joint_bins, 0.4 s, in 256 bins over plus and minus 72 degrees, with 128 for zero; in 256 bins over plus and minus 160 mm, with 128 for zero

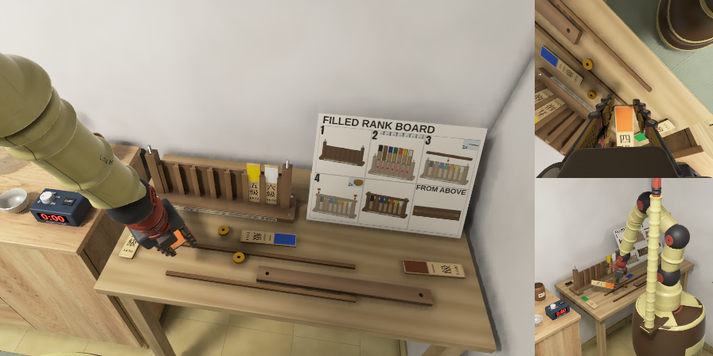R joints 4 -10 62 107 -22 2 152, 472 -36 880, 33 -4 -94, -66 70 -26, 37. Torso joints 253. Base. Camera 21 -310 1605, 69 10 -72, 15 -99 0

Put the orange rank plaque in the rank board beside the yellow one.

131 96 155 122 112 125 116 50 128 128 128 128
